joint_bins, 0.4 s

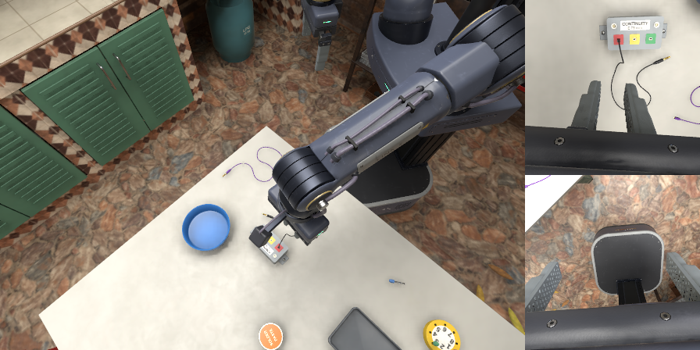R joints -49 42 -13 75 -7 76 41, 440 70 251, 0 0 -100, 0 -100 0, 110. L joints 19 45 -6 51 -15 77 7, 573 461 156, -1 0 -100, 46 -89 0, 24. Torso joints 503. Camera 653 629 751, -6 -45 -89, -98 18 -3

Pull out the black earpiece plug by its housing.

128 128 128 128 128 128 128 255 133 157 126 101 134 124 144 55 128
